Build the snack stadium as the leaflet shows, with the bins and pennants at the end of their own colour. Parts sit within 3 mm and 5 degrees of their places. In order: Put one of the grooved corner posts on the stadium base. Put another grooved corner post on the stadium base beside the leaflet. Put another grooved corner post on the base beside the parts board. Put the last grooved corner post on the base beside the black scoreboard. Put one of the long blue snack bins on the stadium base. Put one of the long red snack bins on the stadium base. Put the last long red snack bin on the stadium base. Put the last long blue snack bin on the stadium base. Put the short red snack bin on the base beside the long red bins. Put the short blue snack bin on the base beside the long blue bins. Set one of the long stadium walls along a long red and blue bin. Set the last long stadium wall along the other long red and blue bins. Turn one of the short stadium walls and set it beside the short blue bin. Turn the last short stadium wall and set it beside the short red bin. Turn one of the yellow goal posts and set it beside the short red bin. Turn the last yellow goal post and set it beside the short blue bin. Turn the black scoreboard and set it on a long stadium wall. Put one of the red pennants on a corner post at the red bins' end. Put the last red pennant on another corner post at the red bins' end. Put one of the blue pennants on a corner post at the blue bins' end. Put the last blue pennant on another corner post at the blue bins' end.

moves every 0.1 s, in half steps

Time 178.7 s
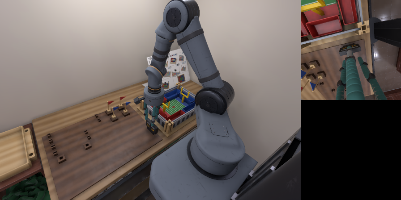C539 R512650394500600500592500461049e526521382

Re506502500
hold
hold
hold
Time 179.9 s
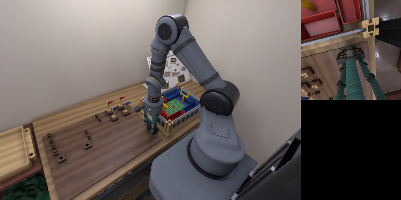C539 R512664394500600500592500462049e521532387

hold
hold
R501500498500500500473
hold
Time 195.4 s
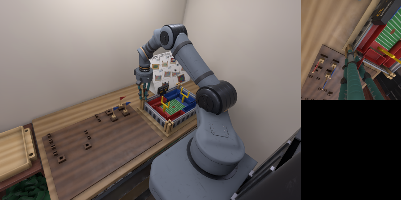C539 R500650444500600500592500540025e526543405

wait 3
R500498497
hold
R500500500
hold
R500500500500500500514
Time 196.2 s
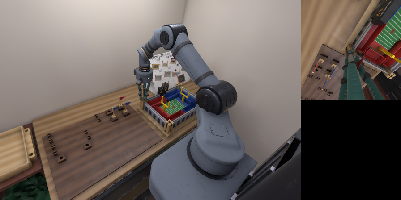C539 R500650444500600500592500540025e526543404

R500500500
hold
hold
hold
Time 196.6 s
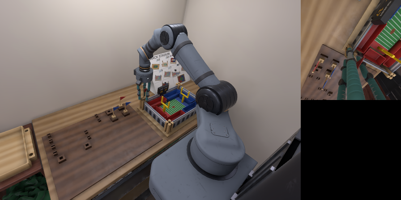C539 R500650444500600500592499540039e526543404

hold
R500472500
R500440500
R496408499
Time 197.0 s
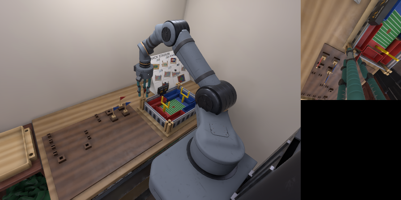C539 R500642444500600501592500540039e528539403

R486392498500498500506
R446416499
R403458499498500499500
R376500497
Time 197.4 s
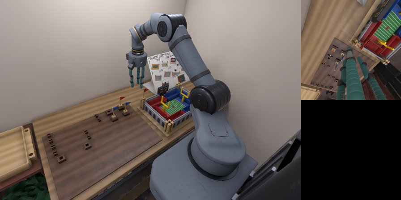C539 R486626444500600500592500540045e522534399

R371528498
R382546497
R400558497
R439562498
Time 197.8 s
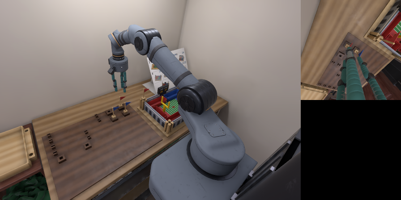C539 R462637443501600499592499540045e501548401

R473556501
R496532505
R502510501
hold
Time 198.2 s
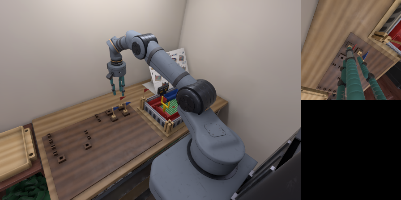C539 R461642443500600500592500540045e499553402

hold
R500522500500502500500
R501544498500504500500e500528506
R501556498
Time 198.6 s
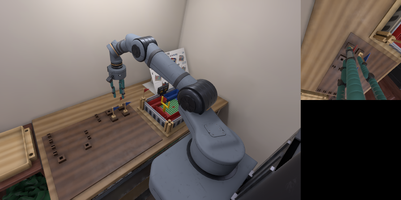C539 R461649443500600500592499538045e499556402

R500560500499502502500
R500564500
R500562500
R500550500
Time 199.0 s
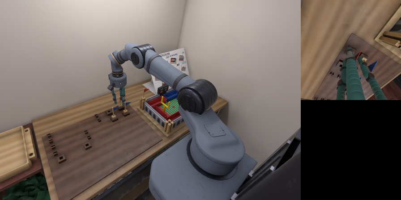C539 R461662443500600499593500538045e498565404

R502538501
R500528500
R500520500
R500512500
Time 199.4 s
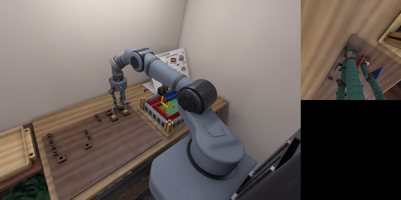C539 R461668443500600500593500538045e497569404

hold
hold
R500498500500500500473
hold
hold
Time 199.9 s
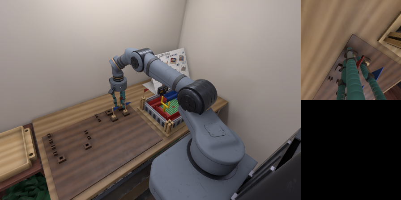C539 R461668443500600500593500538040e497569404

hold
hold
hold
hold
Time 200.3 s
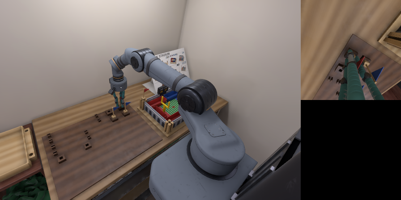C539 R461668443500600500593500538025e497569404

R500500500500500500492
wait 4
R500486500
R500468500
R500452500
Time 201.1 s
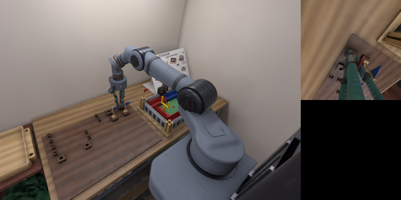C539 R461664443500600500593500538025e497567404

R503440500
R512420492
R524404484
R550408469e552412476
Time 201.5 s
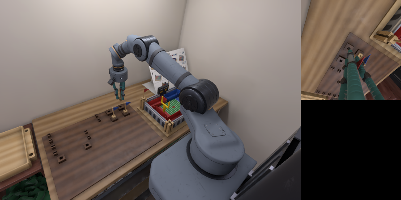C539 R463648442499600500593501538025e501553401

R574426456e570412470
R591450446e579418465
R599468439497498497500e582430462
R600482438
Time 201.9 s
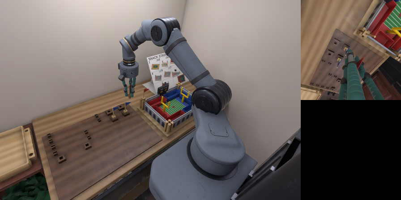C539 R481636431499600501592500539025e519535393

R603490438
R603496438
R603498438496500499500
R603502438
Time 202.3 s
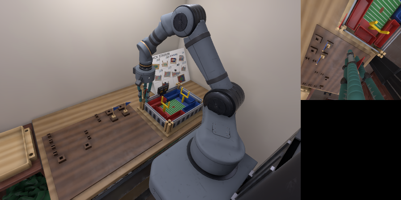C539 R503634417499600501592500539025e535523384

R603504438
R601506436497498497500
R600510438
R596520442
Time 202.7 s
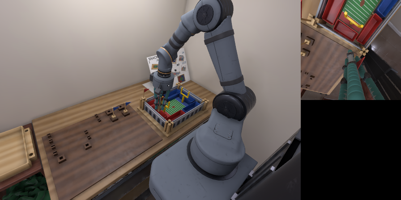C539 R525636403500600500592500540025e550517376

R586528447
R555536466e524508494
R524538484
R507524495
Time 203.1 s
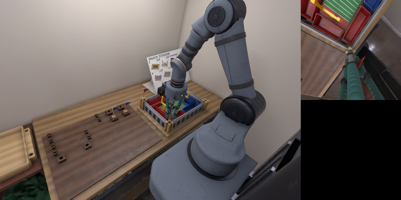C539 R538643395500600499592500540025e555518374

R500508500
hold
hold
R500502500
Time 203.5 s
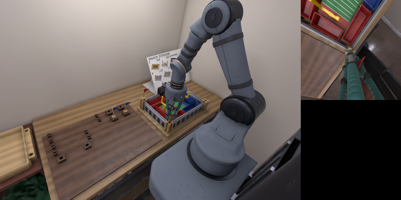C539 R538644395500600499592500540025e555518375

R501506498500498500500
R500510497
R500510497500498503500
R500510500
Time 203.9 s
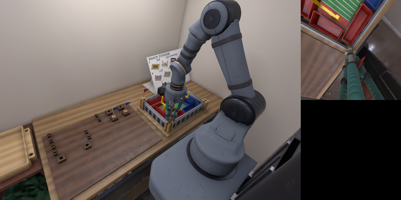C539 R538646395500600499591501541025e554519376

R500510500
R499510502
R500510500
R500512500
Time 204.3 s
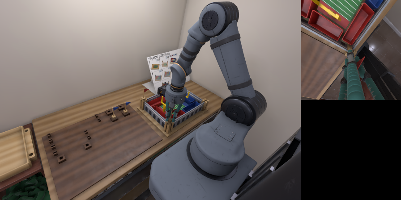C539 R538648395499600499591501541025e554521377

R500510500
R500510500
R500510500
R500508500
